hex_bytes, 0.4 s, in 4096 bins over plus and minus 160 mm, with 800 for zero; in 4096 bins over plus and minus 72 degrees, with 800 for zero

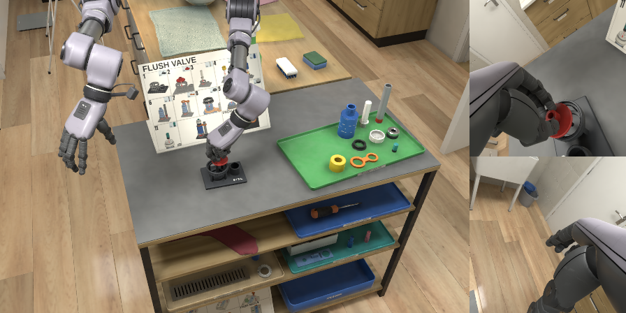R -339 757 817, 0 100 0, -52 0 -85, 96, tips 15 -12 123, 26 105 124, 5 106 125, -16 106 122, -40 102 103. L -47 968 1039, 0 100 3, 92 -1 40, 9, tips 15 -36 123, 22 -62 125, 5 -57 124, -12 -42 56, -28 -39 51. Base. Camera 1916, 0 68 73, 100 0 0

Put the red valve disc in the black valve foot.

8008008008008008000008008008008008008008008008008008008008008008008237B080F807801831FFF800800800800800800800800800800800800800800800800800800
